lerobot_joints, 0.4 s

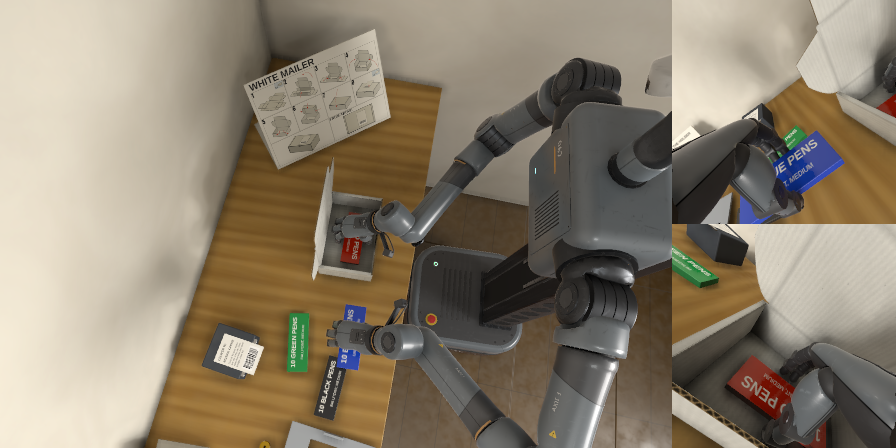R joints 15 13 -57 83 -15 -63 69, 503 5 24, 0 0 -100, 100 -1 0, 70, tips 17 4 124, 28 90 125, 6 90 125, -16 89 121. L joints 12 81 -56 122 12 -42 78, 471 291 133, -1 -1 -100, -100 1 1, 51, tips 17 -11 124, 26 -79 125, 6 -79 125, -15 -79 121. Torso joints 802. Base. Camera 486 406 1309, 6 -33 -94, -99 -15 -1
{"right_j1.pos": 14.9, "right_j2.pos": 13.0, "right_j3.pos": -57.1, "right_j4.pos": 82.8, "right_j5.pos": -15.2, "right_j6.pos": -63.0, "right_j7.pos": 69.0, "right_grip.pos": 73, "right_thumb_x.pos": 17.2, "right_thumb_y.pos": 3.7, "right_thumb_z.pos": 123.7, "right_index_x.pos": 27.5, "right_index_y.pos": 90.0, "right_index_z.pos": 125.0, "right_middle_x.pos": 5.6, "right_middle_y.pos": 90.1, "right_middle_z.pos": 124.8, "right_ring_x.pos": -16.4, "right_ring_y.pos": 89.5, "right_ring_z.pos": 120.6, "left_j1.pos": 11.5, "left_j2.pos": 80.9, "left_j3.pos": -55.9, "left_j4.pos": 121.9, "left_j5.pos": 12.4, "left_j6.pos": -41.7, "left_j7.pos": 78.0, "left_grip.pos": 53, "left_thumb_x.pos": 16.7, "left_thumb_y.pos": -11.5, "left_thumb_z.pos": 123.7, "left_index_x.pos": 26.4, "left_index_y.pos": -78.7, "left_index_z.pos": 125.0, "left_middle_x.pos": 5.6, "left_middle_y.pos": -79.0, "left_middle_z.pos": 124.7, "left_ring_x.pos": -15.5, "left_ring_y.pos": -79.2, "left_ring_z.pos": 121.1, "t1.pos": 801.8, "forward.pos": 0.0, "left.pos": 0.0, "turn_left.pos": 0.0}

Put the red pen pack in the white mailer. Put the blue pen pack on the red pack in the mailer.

{"right_j1.pos": 14.5, "right_j2.pos": 16.9, "right_j3.pos": -53.0, "right_j4.pos": 100.2, "right_j5.pos": -10.5, "right_j6.pos": -75.7, "right_j7.pos": 61.5, "right_grip.pos": 73, "right_thumb_x.pos": 17.2, "right_thumb_y.pos": 3.2, "right_thumb_z.pos": 123.7, "right_index_x.pos": 27.7, "right_index_y.pos": 90.3, "right_index_z.pos": 124.9, "right_middle_x.pos": 5.6, "right_middle_y.pos": 89.9, "right_middle_z.pos": 124.8, "right_ring_x.pos": -16.7, "right_ring_y.pos": 89.7, "right_ring_z.pos": 120.6, "left_j1.pos": 11.6, "left_j2.pos": 80.7, "left_j3.pos": -55.9, "left_j4.pos": 121.9, "left_j5.pos": 12.4, "left_j6.pos": -41.8, "left_j7.pos": 78.0, "left_grip.pos": 38, "left_thumb_x.pos": 17.5, "left_thumb_y.pos": -22.7, "left_thumb_z.pos": 122.9, "left_index_x.pos": 26.0, "left_index_y.pos": -71.9, "left_index_z.pos": 124.3, "left_middle_x.pos": 5.6, "left_middle_y.pos": -75.4, "left_middle_z.pos": 124.0, "left_ring_x.pos": -15.4, "left_ring_y.pos": -77.2, "left_ring_z.pos": 120.4, "t1.pos": 802.5, "forward.pos": 0.0, "left.pos": 0.0, "turn_left.pos": 0.0}
